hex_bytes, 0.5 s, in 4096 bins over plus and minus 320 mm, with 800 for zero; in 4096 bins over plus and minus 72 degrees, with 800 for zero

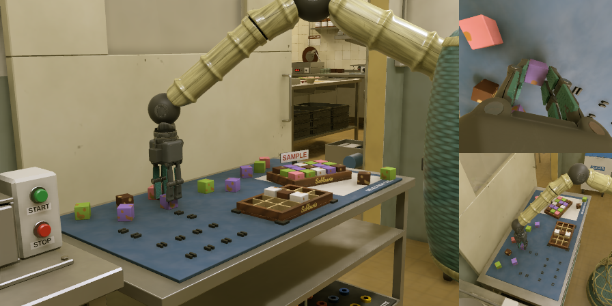R -179 373 1345, 0 100 0, 76 1 -65, 36. Camera 427, 0 19 98, 100 2 0

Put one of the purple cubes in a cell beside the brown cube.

8168167787FF7FF768AFE
